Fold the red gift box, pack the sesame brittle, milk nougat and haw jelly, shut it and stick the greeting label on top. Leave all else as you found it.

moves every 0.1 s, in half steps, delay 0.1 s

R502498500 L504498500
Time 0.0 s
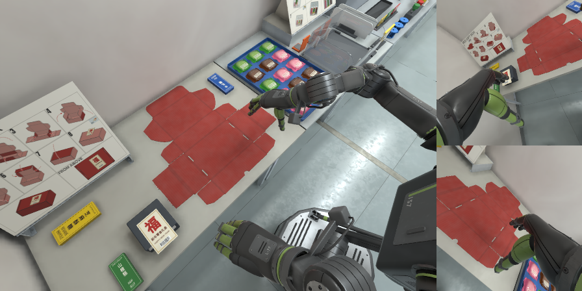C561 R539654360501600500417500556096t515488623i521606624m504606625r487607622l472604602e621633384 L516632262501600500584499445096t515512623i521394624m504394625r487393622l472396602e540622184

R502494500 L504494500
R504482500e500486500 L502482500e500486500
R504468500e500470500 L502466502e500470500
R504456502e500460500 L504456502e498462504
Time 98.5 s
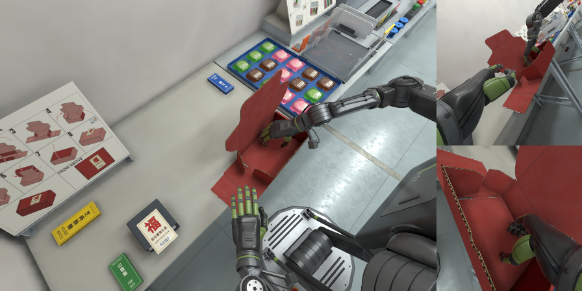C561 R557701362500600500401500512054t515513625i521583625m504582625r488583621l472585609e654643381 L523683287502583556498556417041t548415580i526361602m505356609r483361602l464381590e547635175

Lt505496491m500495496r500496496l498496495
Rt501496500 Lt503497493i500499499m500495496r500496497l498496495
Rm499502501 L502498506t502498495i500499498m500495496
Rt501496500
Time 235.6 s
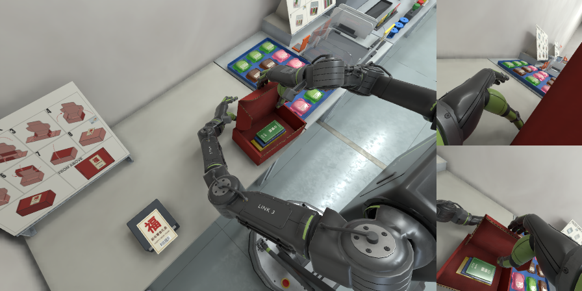C561 R541642375491599511440485578073t515503624i521591625m504591625r488591621l472592608e618635385 L520692399577550539532522408096t515515620i521396625m504394625r487393621l472396602e506644292

R521546475494500496500
R519552479492500494500
R513552485490500492500m500499500 Lt500500501
R506552492488500489500m500498500 Lt500498502
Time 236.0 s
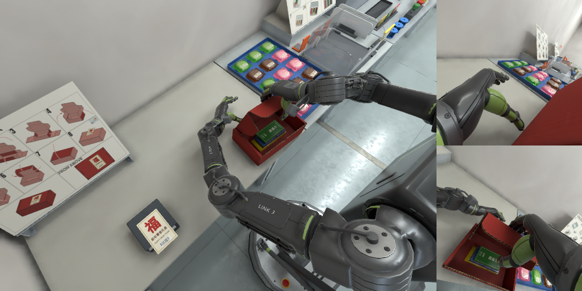C561 R545652369494599508439490579074t515503624i521592625m504592625r488592621l472592608e621641383 L520692399577550539532522408096t515516620i521396625m504394625r487393621l472396602e506645292

R500550500481500485500e508512496 Lt500497502
R498560504477500481500i500494501m500494501
R504572500488502489500t500506501i500492502m500496501r500496501l500499500 Lt501498501
R513582489502502500500t500514501i500486503m500492502l500499500 L498502504500500500500
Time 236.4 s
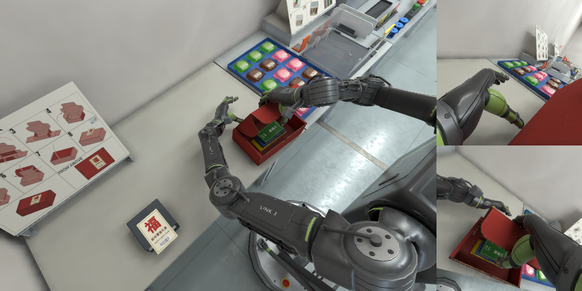C561 R546658368499600501438499579084t515501624i521600624m504601624r488599620l472596606e622643382 L520692398577550539532522408096t514513623i521396625m504394625r487393621l472396602e506644292

R519590483508504506500t501528499i500479502m500488501r500493502
R517592483508504508500t502543494i500469502m500482501r500491502l500497502 L500502504
R515582485504504504500t503549490i499462502m500477501r500488503l500496502 Lt504506498
R515570487496504496500t502539493i500463503m501476502r500488503l500497501 Lt505508497
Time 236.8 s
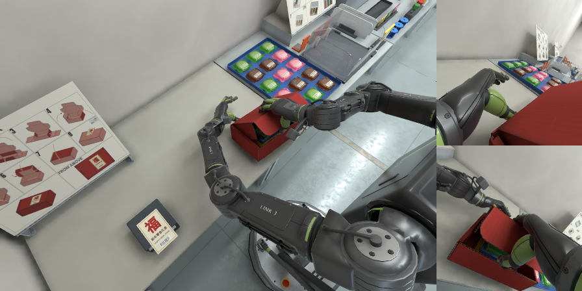C561 R547668366486597518439477576084t516508623i521607622m504607623r487605619l472599605e630650380 L519692399577550539532523408096t512506625i521396625m504394625r487393621l472396602e507644293

R513560489483504485500t501525498i500468504m501478502r501489503l500499501 Lt506510497
R504556494469504475500t500514500i500472504m501480502r501491503 Lt506511497
R498546496458504466500t499505502i500475504m501482502r501491503l500498501 Lt505513497
R496534494452502462500t499503502i500475505m501481503r501491503l500501500e472494495 Lt506516496
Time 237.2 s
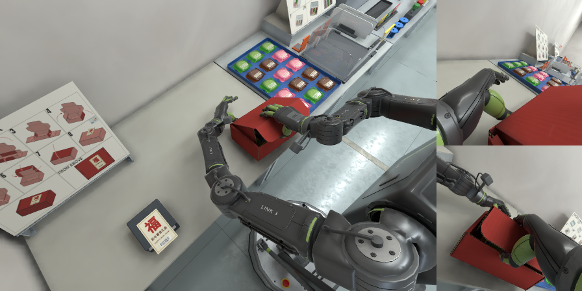C561 R549673363482596521441472576083t516514622i520611621m503612622r487610619l472601604e632653378 L519692399577551539532523408093t510503625i521396625m504394625r487393621l472396602e507644293

R501528488456502464500t500508501m501478504r501490504 Lt509513496
R503534482461502468500t501517500i500468507m501474505r501488505l500498501 Lt514511497
R507548482475502479500t501524499i500465508m501472505 Lt517509498
R509558486490502490500t500523499r501487505l500498501 Lt516506499
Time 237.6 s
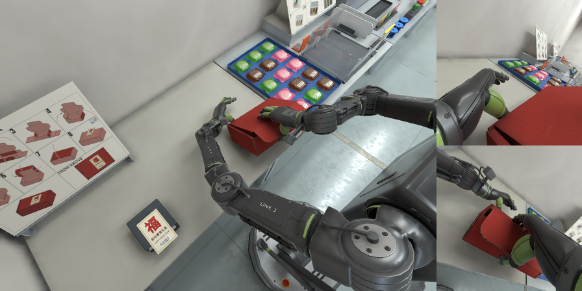C561 R549673361494600506438492578096t516506624i520616618m503618620r487616617l472602604e628652378 L518693398578549538530523408096t506515621i521396625m504394625r487393621l472396602e508645294

R510566492498504494500t500515500i501468508m501473505r501489505 Lt516506499
R506570498496504494500t500509501i501470508m501474505 Lt515505499
R504562502489502487500t500505501i501472507m501475505r501490504
R498500502500500500500t500504501i501473507m501476505 L498502502500500500500t515504499
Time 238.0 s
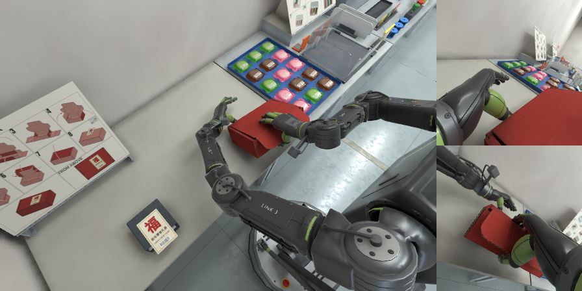C561 R550677358485597517440477577094t515508624i520616619m503618620r487616618l473601604e631655375 L519692398578550538530524408096t509514622i521396625m504394625r487393621l472396602e508645294

R496500506498500500500
Ri500479505m501483503l499499501 Lt511503499
R502512500r500498501l499499501
Ri500481504m501484502r500497501 Lt508501500
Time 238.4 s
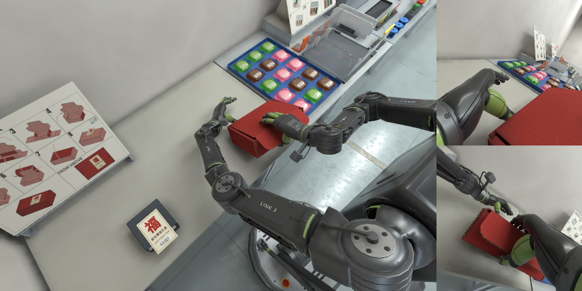C561 R549676359479595523442469575089t516505624i521608622m503610623r487609621l473598606e632656375 L518693398578549538529525408096t516515622i521396625m504394625r487393621l472396602e508645294

Lt507501500
Rt499505500i500482504m501485502r500497501l500499500 Lt505500499
Rt499503500 Lt505501499
R502514500t499502500i500483504l500499500 Lt504501499
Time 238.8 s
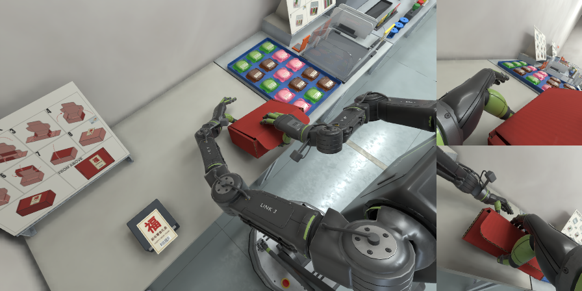C561 R549676358480596522441471576089t516505624i521608622m503610623r487609621l472596606e632656375 L518693398578550538530525408096t516513623i521396625m504394625r487393621l472396602e508645294

R504516498494500494500l500498501 L502496500t502501500
R506520494496500496500t499501500 Lt500501500
R508522492498502498500m500486502l500499500 Lt501500500
R510526490502502500500t499501500l499500500 Lt503500500
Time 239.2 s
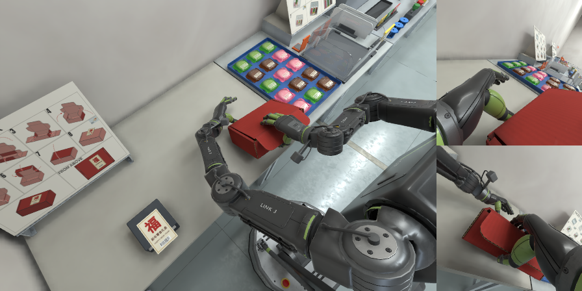C561 R550677358479595523442469575089t516505624i521609622m504610623r487609621l472596607e632656375 L519693398578549538530524408096t515513622i521396625m504394625r487393621l472396602e508645294

R511530486504500502500
R513532485506500504500i500484504l500499501 Lt499499500
R515534485508502504500t499501500l500499500 Lt498499500
R515536485510502506500l501500500e513512489 L500496500
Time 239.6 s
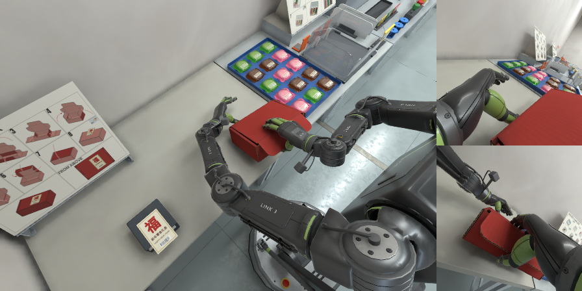C561 R552680355473591531444459572090t516504624i521609622m503610623r487609621l472596607e635659373 L519693398578549538530524408096t517513622i521396625m504394625r487393621l472396602e508645294

R515538485512502509500l500503499e512512491 L500490500
R515538487512500509500l500496502 L500486500
R513536489512500507500l500501500 L500486500
R510532492512502507500l500499500 L502484500
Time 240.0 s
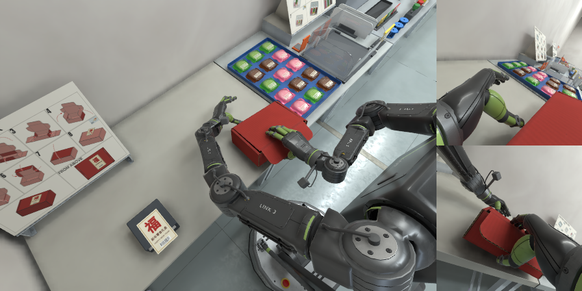C561 R554686351465583543449445566090t516504624i521608622m503610623r487609621l473596606e637662370 L518691398578549538530524408096t516512622i521396625m504394625r487393621l472396602e507644293

R508526492510500508500l500499500e515516481 L502486500
R508522492510500508500e519518479 L500486500
R508522492508500506500l499499501e517516481 L500486498
R508522492506500502500e511512484 L502484498
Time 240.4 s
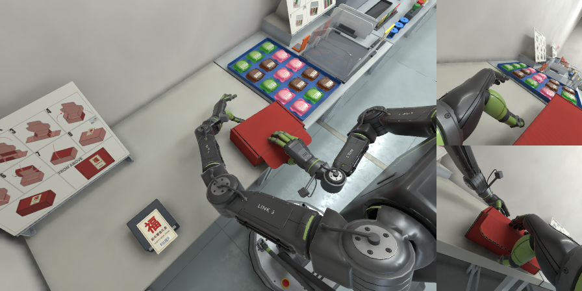C561 R556691350459576551454434560082t515505624i522601624m504602625r487606622l474591609e640666366 L518688399578549538530524408096t516512622i521396625m504394625r487393621l472396602e505643292

R508518494502500500500t500502500i499489502m500492501 L502484500
R504516496500500498500t500507500i499485502m500489501 L500484500
L500488500
Rm501488501
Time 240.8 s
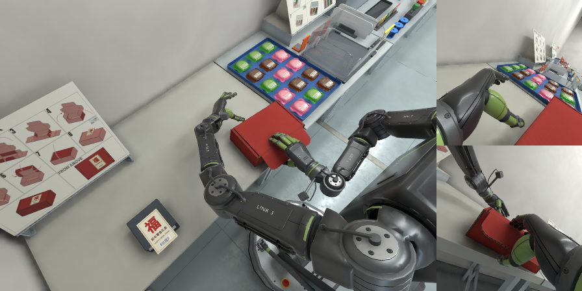C561 R556692350456572555456430557083t515507624i521604623m503606624r487606622l472592608e641667364 L518685399578549538530524408096t516512622i521396625m504394625r487393621l472396602e503641291

Rt500492500i500486502m501485501r500493500l500501500
R502498500500500500500i500484503m501482501r500486500
Ri500481503m501479501r500487500
R502504498i500482502m501481500r500488500
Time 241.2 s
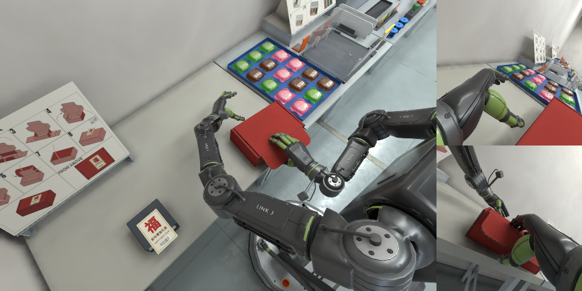C561 R556692350456570555457429556081t515505624i521600624m504601624r487600622l472592608e641667364 L518685399578549538530524408096t516512622i521396625m504394625r487393621l472396602e503641291

Ri500484501m500482499r500491500
Ri499483501m500482499r500492500
Ri499483501m500481499r500492500
Rt500503501i499483501m500481499
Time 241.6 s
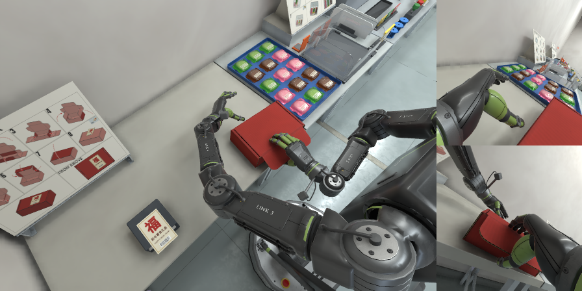C561 R555691350455570556458428555080t515501624i521595625m504596625r487593621l473592608e641667364 L518685399578549538530524408096t516512622i521396625m504394625r487393621l472396602e503641291

Ri500483501m501480499
Rt500505501i500482501
Rm501479498
Rt500507501i500482501r501494500
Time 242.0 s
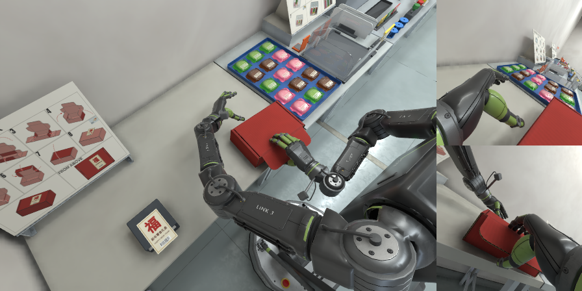C561 R555690350455569556458428555080t515499624i521593625m504595625r487591621l473592608e641667364 L518685399578549538530524408096t516512622i521396625m504394625r487393621l472396602e503641291

Rm500479498
Rt500507501i499481500m500478497
Rt500508501
Ri499480500m500477497
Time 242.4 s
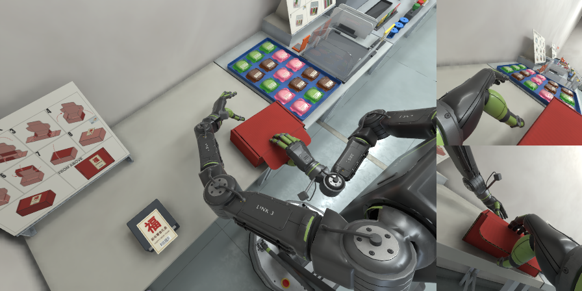C561 R555690350455569556458428555078t515500624i521593626m504594625r488590621l473592608e641667364 L518685399578549538530524408096t516512622i521396625m504394625r487393621l472396602e503641291

Rr500496501
Rt501508501m501477497
hold
Ri500480499m501476496r500497500
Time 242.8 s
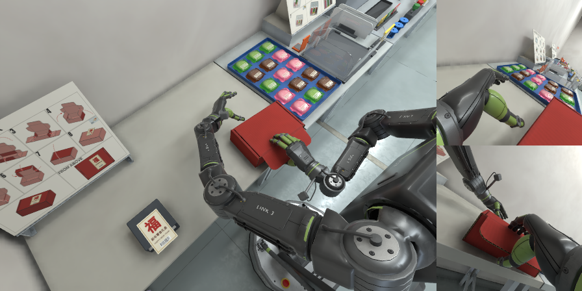C561 R555690350455569556458428555076t515502624i521592626m504593625r488590622l473592608e641667364 L518685399578549538530524408096t516512622i521396625m504394625r487393621l472396602e503641291

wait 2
Rm500476496r500498500
hold
Rt500508500
Rm500476496r500499500
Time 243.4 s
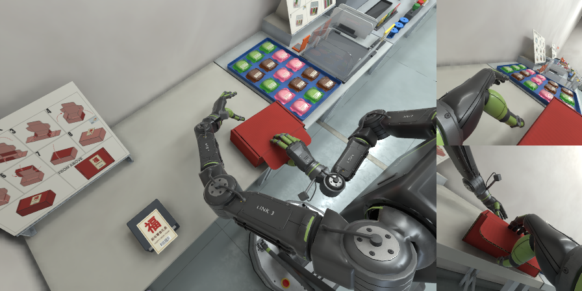C561 R556690350454569557458427555074t515503624i521591625m504592625r488590622l473592608e641667364 L518685399578549538530524408096t516512622i521396625m504394625r487393621l472396602e503641291

hold
Rm500475496
Rt500504501
Rr501500500
Rt501503501r501500500
Rr500501500
hold
hold
Rm501475496
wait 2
Rm500474496
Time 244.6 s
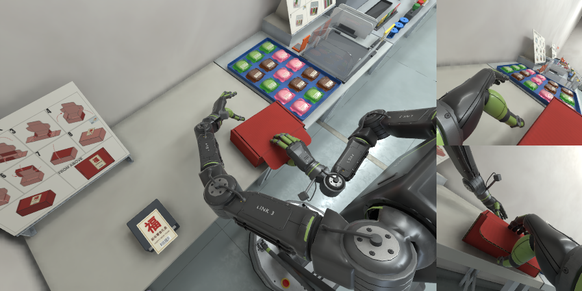C561 R556690350454569557458427554075t515501625i521590625m504592625r488591622l473592608e641667364 L518685399578549538530524408096t516512622i521396625m504394625r487393621l472396602e503641291

hold
Ri499482500
hold
Rt500505502
hold
Rt500506501
Ri500482500
Rt500509501m501473495
hold
hold
Rt501508500
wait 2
R500516502
R498516504t500504501m500473495
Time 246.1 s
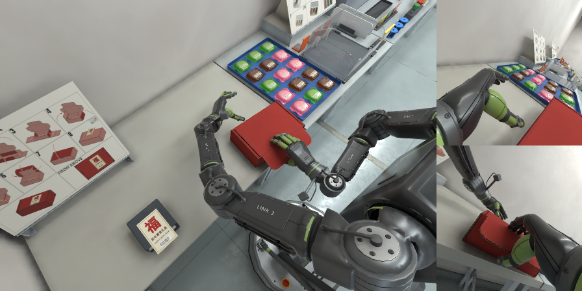C561 R556690350454569557458427554071t515505624i521590626m504591625r488591622l473592608e641667364 L518685399578549538530524408096t516512622i521396625m504394625r487393621l472396602e503641291

R496516508i500483499m500473495
R493516512
R493516512i500485499
R493514512
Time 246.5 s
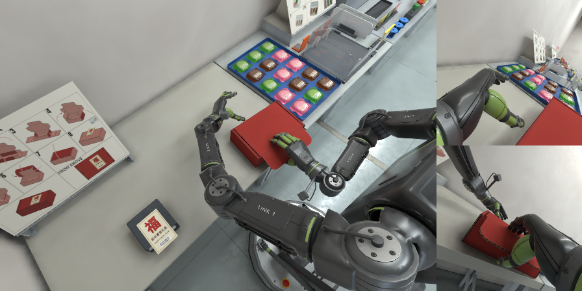C561 R555690350454568557458427554071t515502624i521588625m504589625r488591622l473592608e641667364 L518685398578549538530524408096t516512622i521396625m504394625r487393621l472396602e503641291

R498498504490500490500i500488500m501477496
R500478500487502485500i500489500e502500498
R502460496485502485500i500492500m501481496e505508488
R504450490485502487500t500504500i500501500m500490498e505514480
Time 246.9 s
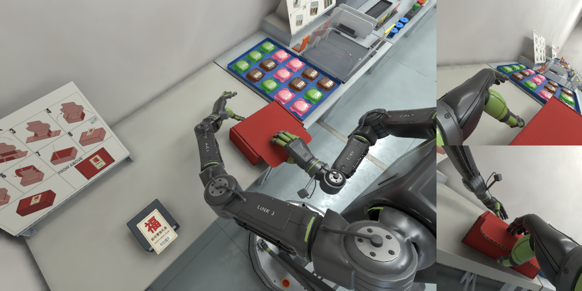C561 R555687351458573554455431557058t515505625i521579625m504577624r488591622l473592608e641667364 L518685399578549538530524408096t516512622i521396625m504394625r487393621l472396602e503641291

R511442484485502487500i500511500m500497499e503520470
R515436479484502489500t500500499i500513500m499500500e502524456
R517434477484500489500t500497500i500510500m500506502e494528448
R515430481486500489500t500495500m500516503e483528441
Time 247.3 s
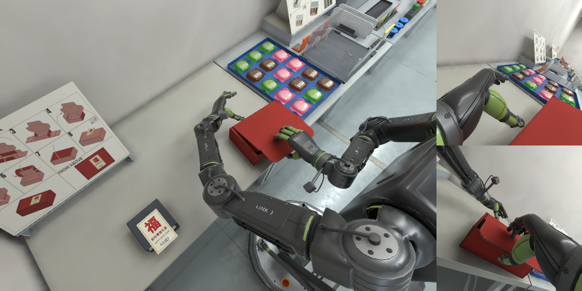C561 R556676348466582546450443565054t515509625i521586626m504569622r488591622l473592608e641671358 L518685399578549538530524408096t516512622i521396625m504394625r487393621l472396602e503641291

R508424490488500489500t500495500m500518503e467524432
R500416500490500492500m500514501e449516428
R493414514492500494500e426498454
R487414529492502494500m500503500e410476498
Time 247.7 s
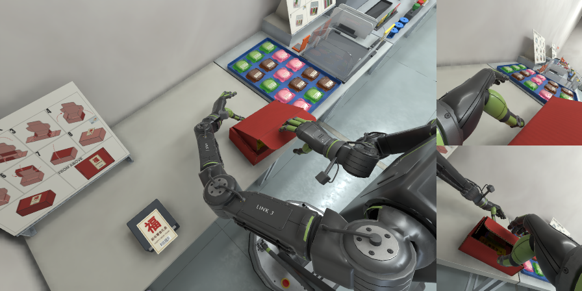C561 R558659345472589537446453570071t515503625i521590626m504588625r488591622l473592608e634676343 L518685399578549538530524408096t516512622i521396625m504394625r487393621l472396602e503641291

R474424551492500494500
R467438565492500494500
R480464543
R495486514
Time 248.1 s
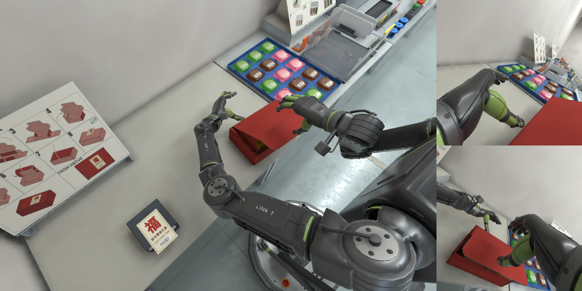C561 R553644355477592531444461573073t515503625i521590626m504590625r488591622l473592608e616669345 L518685399578549538530524408096t516512622i521396625m504394625r487393621l472396602e503641291

hold
hold
hold
hold
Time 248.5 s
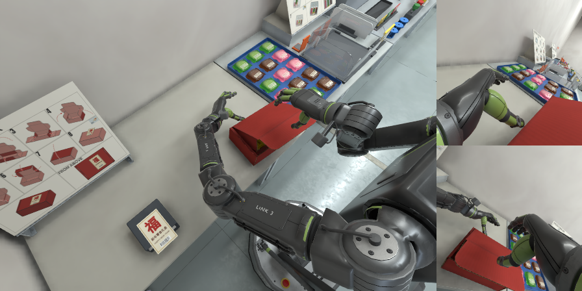C561 R552642357477592531444461573073t515503625i521590626m504590625r488591622l473592608e615668346 L518685399578549538530524408096t516512622i521396625m504394625r487393621l472396602e503641291

hold
hold
hold
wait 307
R507504488508492510500t500510500i500490500m500489500r500490500l500489501
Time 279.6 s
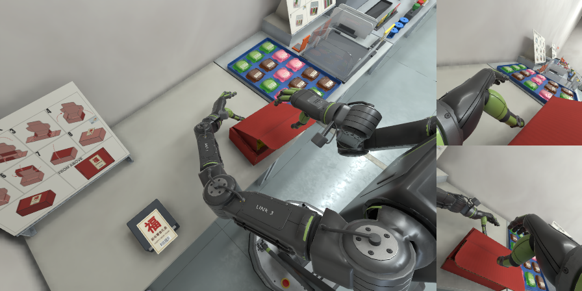C561 R552642357477592531444461573073t515503625i521590626m504590625r488591622l473592608e615668346 L518685399578549538530524408096t516512622i521396625m504394625r487393621l472396602e503641291

R511510478515482521500t500511500i500489500m500488500r500488500l500488501e569524517
R513512477519478525500t500511500i500489500m500488500r500488500l500488500
R513512477519480527500t500510500i500488500m500488500r500488500l500491499
R511514476519480527500t500509500i500495500m500495500r500495500l500496500
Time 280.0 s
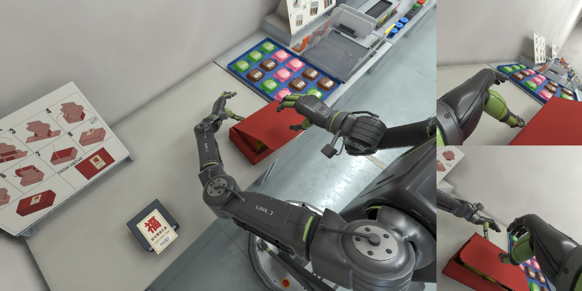C561 R552644354463585537442448563051t515513625i521580626m504579625r488579622l473579609e627672348 L518685399578549538530524408096t516512622i521396625m504394625r487393621l472396602e503641291

R511514476519478525500t500508500i500494500m500495500r500495500l500496500
R511514476517478525500t500503500i500497500m500497500r500497500
R511514476517480525500t500503499m500498499e591490526
R509514476519480527500t501515496i500491498m500495498
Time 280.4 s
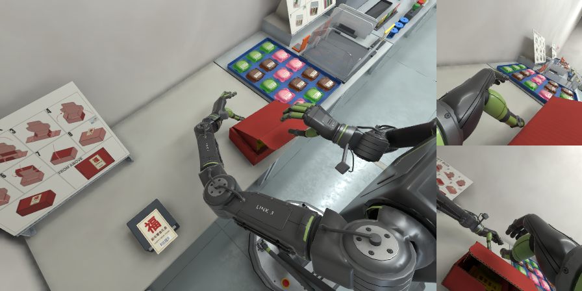C561 R554646349442571540446429545034t515522625i521571626m504571626r488572622l473573609e648674352 L518685399578549538530524408096t516512622i521396625m504394625r487393621l472396602e503641291

R509514476519478527500t500501500i500499500m500499500
R509516476519478525500
R509518480517480525500m500502501
R513526483517482529500e554480509
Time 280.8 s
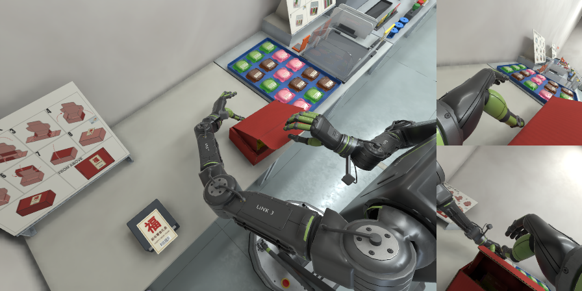C561 R555649344424552538455415526027t515526624i521568625m504569625r488570622l473573609e666670356 L518685399578549538530524408096t516512622i521396625m504394625r487393621l472396602e503641291

R515538487517484531500e544480510
R514554495515488531500e525484511
R510560500513490529500
R492542506507492520500
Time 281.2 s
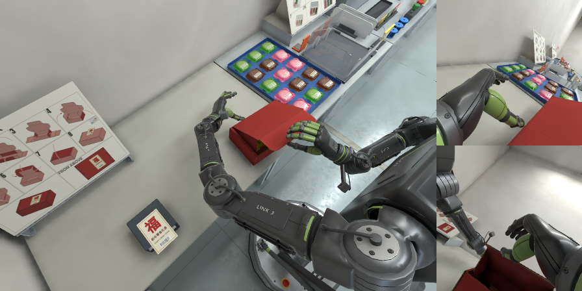C561 R557657341411530534472405510031t515524624i521569626m504570625r488570622l473573609e675666357 L518685399578549538530524408096t516512622i521396625m504394625r487393621l472396602e503641291

R474518509
R468506508500500502500
R470502509t499500500
R482502505
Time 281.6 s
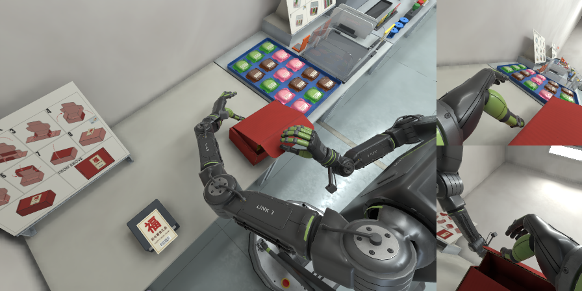C561 R553663343407520531481402506031t515524624i521569626m504570625r488570622l473573609e670667359 L518685399578549538530524408096t516512622i521396625m504394625r487393621l472396602e503641291

Rt499499500
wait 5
Rt501500500
hold
hold
hold
hold
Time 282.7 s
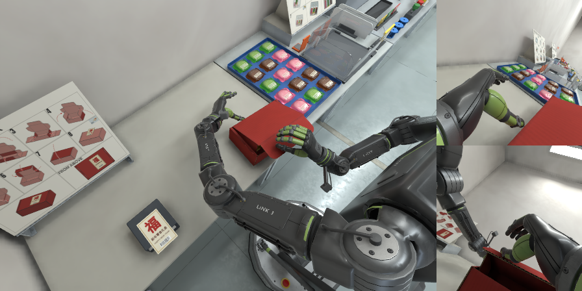C561 R551664343407520532481402506031t515524624i521569626m504570625r488570622l473573609e668668359 L518685399578549538530524408096t516512622i521396625m504394625r487393621l472396602e503641291

hold
hold
hold
hold
hold
Rt499500500
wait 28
R511498480500488500500
R522500463500478500500
R526504459500476500500t501500500
R522508461500478500500
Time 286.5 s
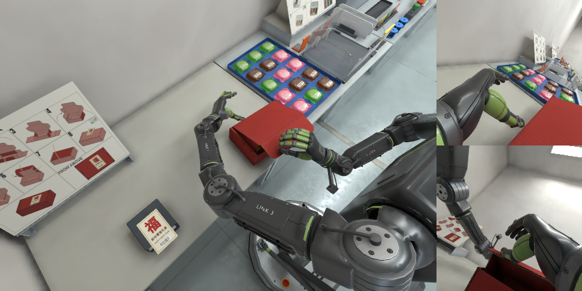C561 R553664338405521522480402504031t514524624i521569626m504570625r488570622l473573609e670666361 L518685399578549538530524408096t516512622i521396625m504394625r487393621l472396602e503641291

R513516473500484500500
R507522484500490500500
R502516492500494502500
hold
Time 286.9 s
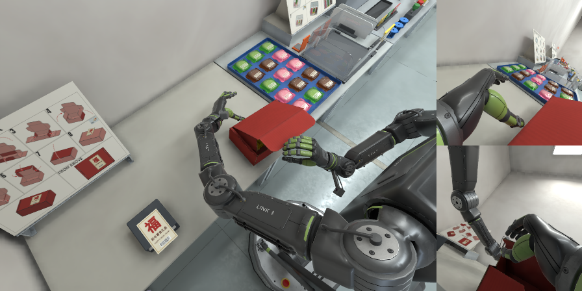C561 R556668333403521512480402502031t515524624i521569626m504570625r488570622l473573609e671664363 L518685399578549538530524408096t516512622i521396625m504394625r487393621l472396602e503641291

hold
hold
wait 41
R502494498
R502480496
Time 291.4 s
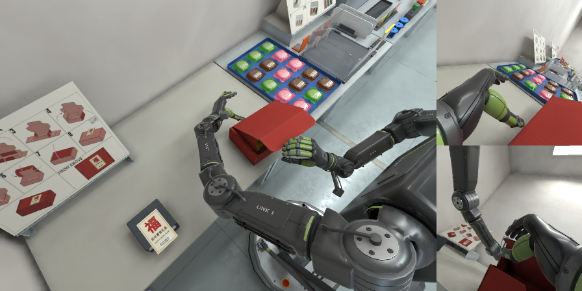C561 R556668333403520511480402502031t515524624i521569626m504570625r488570622l473573609e671664363 L518685399578549538530524408096t516512622i521396625m504394625r487393621l472396602e503641291

R502468498
R498474508500506500500
R491486522500510500500
R487498527500512500500
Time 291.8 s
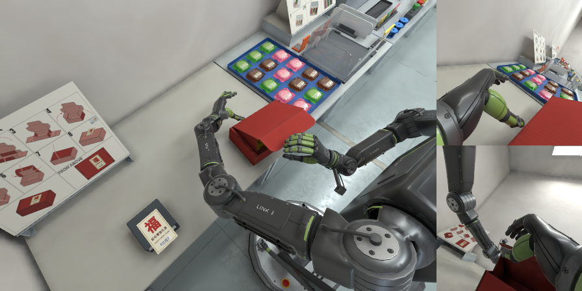C561 R555663334403520514480402503031t515524624i521569626m504570625r488570622l473573609e672664363 L518685399578549538530524408096t516512622i521396625m504394625r487393621l472396602e503641291

R485502529500514500500
R485504529500514500500
R487504527500514500500
R493502516
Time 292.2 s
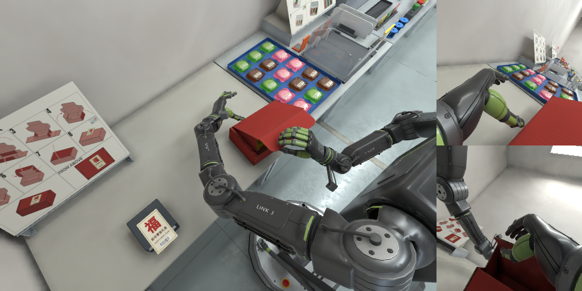C561 R552664342405520524481402505031t515524624i521569626m504570625r488570622l473573609e670665362 L518685399578549538530524408096t516512622i521396625m504394625r487393621l472396602e503641291

R500498506
hold
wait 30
Rt500505500i500494500m500495500r500495500l500495500
hold
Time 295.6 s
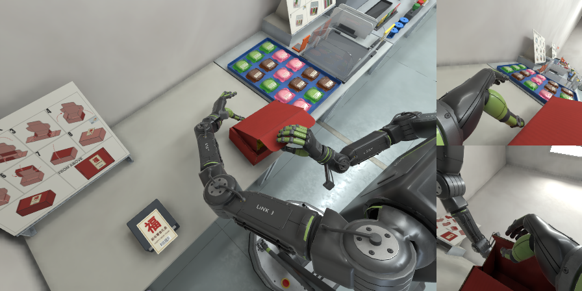C561 R551664343406520526481402506031t515524624i521569626m504570625r488570622l473573609e669666362 L518685399578549538530524408096t516512622i521396625m504394625r487393621l472396602e503641291

Rt500505500i500494500m500495500r500494500l500495500
Rt500504500i500494500m500495500r500494500l500495500
Rt500504500i500494500m500495500r500494500l500495500
Rt499504500i500494500m500495500r500494500l500495500
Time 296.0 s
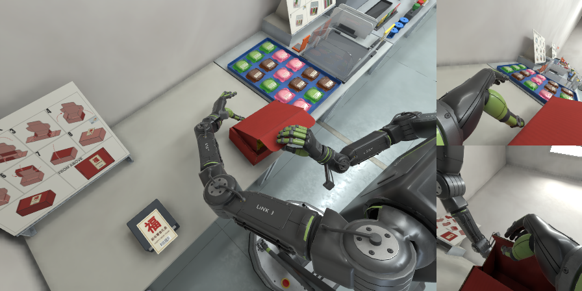C561 R551664343406520526481402506018t516530624i521562626m504564625r488563622l473566609e669666362 L518685399578549538530524408096t516512622i521396625m504394625r487393621l472396602e503641291

Rt499504500i500493500m500495500r500494500l500495500
Rt500505500i500493500m500495500r500494500l500495500
Rt500505500i500494499m500495500r500494500l500495500
Rt500505500i500496499m500495500r500495500l500495500
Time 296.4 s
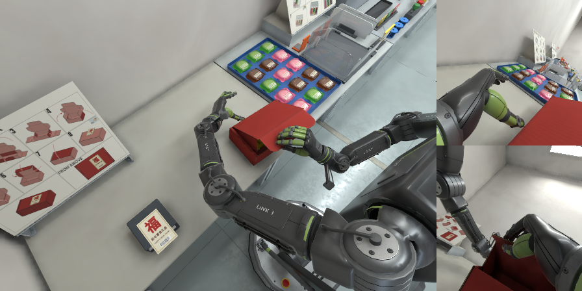C561 R551664343406520526481402506006t515535624i521554626m504557625r488556622l473560609e669666362 L518685399578549538530524408096t516512622i521396625m504394625r487393621l472396602e503641291

Rt500501500m500495500l500495500
Rt501508497i499494498m500499499r500495499l500492500
Rt502516494i499490496m500498498r500497499l500494500
Rt502522491i499487495m500497497r500496498
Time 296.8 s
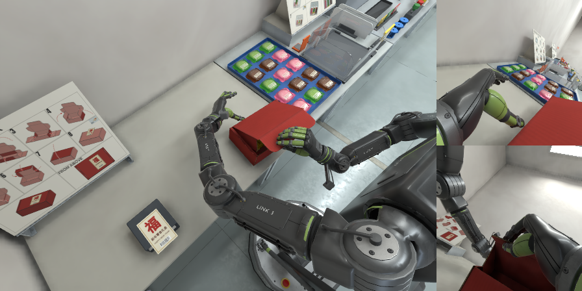C561 R551664343405520526481402506001t515536625i521552626m504553626r487551622l473553609e669666362 L518685399578549538530524408096t516512622i521396625m504394625r487393621l472396602e503641291

Rr501496498
Ri498487495
R500500498
hold
R500496500500502500500
